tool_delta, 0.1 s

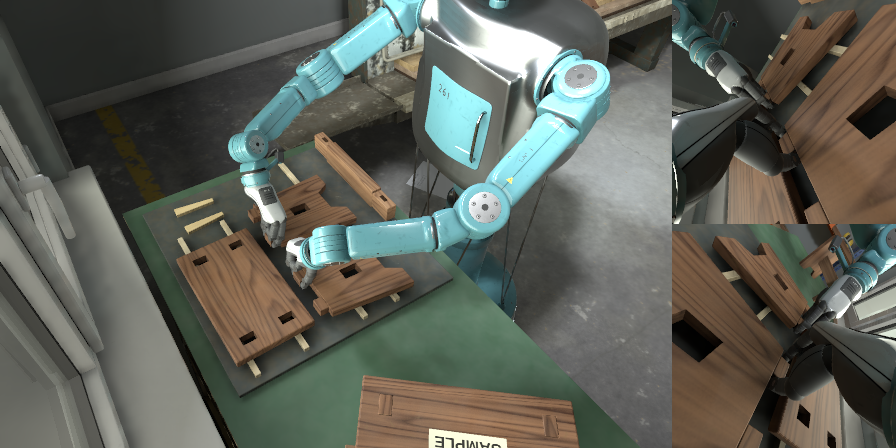R -153 940 844, -14 99 -9, 54 0 -84, 14, tips 15 27 124, 15 67 125, 6 44 65. L -80 940 728, -15 98 -10, 54 0 -84, 14, tips 16 -27 124, 16 -67 125, 6 -43 65. Base. Camera 986, 0 73 69, 100 0 0

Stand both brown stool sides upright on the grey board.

R503500458500500500486t504535486i506468486m500500498 L503501460500500500486t504465486i505534485m500500498 B500500500
